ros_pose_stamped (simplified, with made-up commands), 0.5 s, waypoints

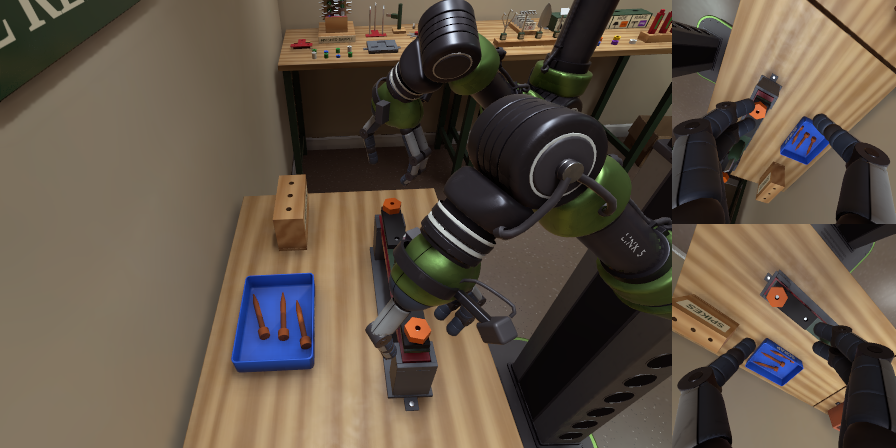R 420 -99 293, 1 1 -100, -71 70 0, 64, tips 0 -41 145, 12 40 147, -12 40 147. L 427 237 296, 0 -1 -100, 90 43 -1, 64, tips 0 41 146, 12 -40 146, -12 -39 146. Base. Camera 513 455 684, 2 -72 -69, -100 1 -3
right_pose: {position: {x: 0.4204, y: -0.0986, z: 0.2932}, orientation: {x: -0.388, y: 0.922, z: 0.001, w: 0.008}}
right_gripper: {position: 0.0637}
right_thumb: {thumb_x: 0.0000, thumb_y: -0.0408, thumb_z: 0.1452}
right_index: {index_x: 0.0115, index_y: 0.0403, index_z: 0.1468}
right_middle: {middle_x: -0.0115, middle_y: 0.0397, middle_z: 0.1468}
left_pose: {position: {x: 0.4267, y: 0.2367, z: 0.2964}, orientation: {x: 0.532, y: 0.847, z: -0.005, w: 0.003}}
left_gripper: {position: 0.0639}
left_thumb: {thumb_x: 0.0000, thumb_y: 0.0414, thumb_z: 0.1456}
left_index: {index_x: 0.0115, index_y: -0.0396, index_z: 0.1463}
left_middle: {middle_x: -0.0115, middle_y: -0.0394, middle_z: 0.1461}
base: {forward: 0.0000, left: 0.0000, turn_left: 0.000}

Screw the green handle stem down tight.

right_pose: {position: {x: 0.4312, y: -0.1987, z: 0.2972}, orientation: {x: -0.347, y: 0.938, z: 0.000, w: -0.002}}
right_gripper: {position: 0.0640}
right_thumb: {thumb_x: 0.0000, thumb_y: -0.0402, thumb_z: 0.1449}
right_index: {index_x: 0.0115, index_y: 0.0404, index_z: 0.1470}
right_middle: {middle_x: -0.0115, middle_y: 0.0400, middle_z: 0.1468}
left_pose: {position: {x: 0.4267, y: 0.2387, z: 0.2984}, orientation: {x: 0.531, y: 0.848, z: -0.003, w: 0.000}}
left_gripper: {position: 0.0646}
left_thumb: {thumb_x: 0.0000, thumb_y: 0.0413, thumb_z: 0.1457}
left_index: {index_x: 0.0115, index_y: -0.0405, index_z: 0.1462}
left_middle: {middle_x: -0.0115, middle_y: -0.0389, middle_z: 0.1460}
base: {forward: -0.0001, left: -0.0001, turn_left: 0.000}
